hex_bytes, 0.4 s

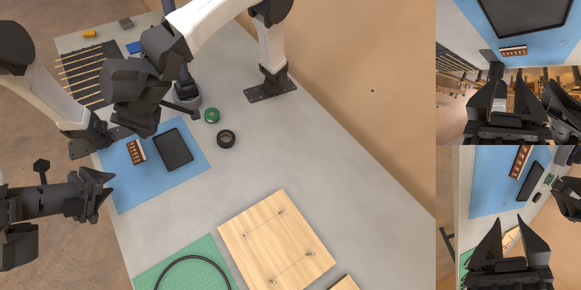R -250 500 168, 65 67 36, 22 -61 76, 35. L -180 482 307, -57 82 -2, 2 -1 -100, 35. Camera 583, 2 88 48, 100 -3 0

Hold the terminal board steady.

done
